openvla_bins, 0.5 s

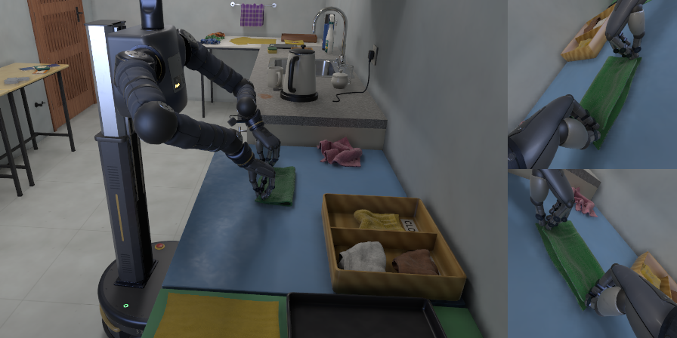R 20 74 1309, -2 90 43, 93 -14 34, 0, tips 15 41 125, 18 49 125, 3 51 126, -12 47 121, -28 49 109. L 44 -14 1494, -1 90 43, -78 -28 56, 0, tips 13 -38 125, 19 -52 126, 4 -51 126, -13 -47 122, -28 -49 109. Base. Camera 670, 2 -90 -43

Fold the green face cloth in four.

125 134 131 128 128 128 1 128 126 129 128 129 129 128 129 128 128 129 128 128 129 128 124 134 131 128 128 128 0 128 130 129 128 126 129 128 127 128 128 127 128 128 128 128 128 128 128
